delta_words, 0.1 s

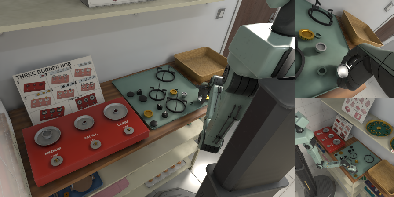R 439 870 1044, 0 100 0, 13 0 99, 46, tips 19 22 148, 31 88 150, 8 88 149, -13 49 75. Base. Camera 909, 6 65 76, 100 -9 0

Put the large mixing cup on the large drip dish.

R left 12 up 27 near 5 tipaway 0 close 15t501519496i499489498m500490497r500500497
